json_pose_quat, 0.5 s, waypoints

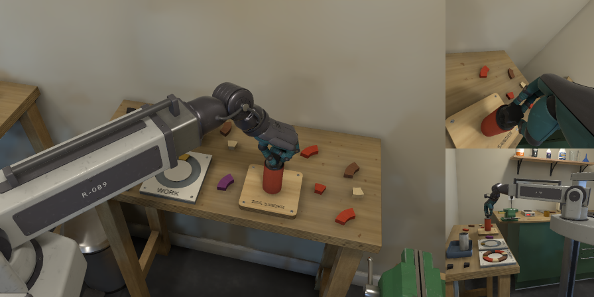R 375 -538 146, 1 0 -100, 14 -99 0, 13, tips 0 34 118, 24 65 122, 6 60 120, -8 29 65, -17 31 57. Base. Camera -318 -426 883, 70 2 -71, 0 -100 -2
{"arm": {"position": [0.375, -0.538, 0.146], "rotation": [0.000, 0.997, 0.072, 0.005], "gripper": 0.013, "thumb": [0.000, 0.034, 0.118], "index": [0.024, 0.065, 0.122], "middle": [0.006, 0.060, 0.120], "ring": [-0.008, 0.029, 0.065], "little": [-0.017, 0.031, 0.057]}, "base": [0.000, 0.000, 0.000]}

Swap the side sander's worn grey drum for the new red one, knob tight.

{"arm": {"position": [0.381, -0.534, 0.147], "rotation": [-0.003, 0.983, -0.184, 0.001], "gripper": 0.000, "thumb": [0.016, 0.054, 0.110], "index": [0.022, 0.052, 0.118], "middle": [0.006, 0.052, 0.116], "ring": [-0.008, 0.029, 0.063], "little": [-0.017, 0.031, 0.058]}, "base": [0.000, 0.000, 0.001]}
